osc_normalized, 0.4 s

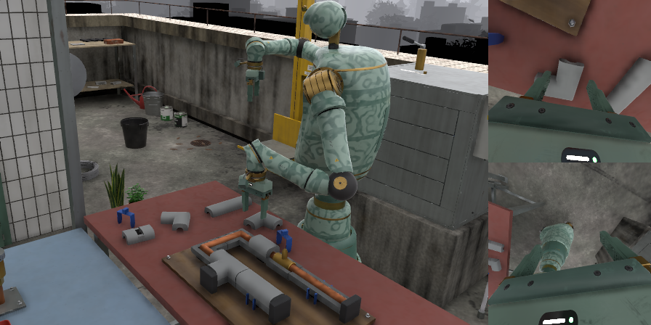R 395 -260 305, 0 0 -100, 0 -100 0, 110. L 227 345 51, -1 1 -100, 89 -45 -1, 70. Base. Camera -93 1715 768, 24 -90 -36, -96 -27 3

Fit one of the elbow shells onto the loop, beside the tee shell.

[0.000, 0.000, 0.000, 0.000, 0.000, 0.000, -1.00, 0.000, 0.000, -0.039, 0.000, 0.000, 0.000, -0.26, 0.000, 0.000, 0.000]
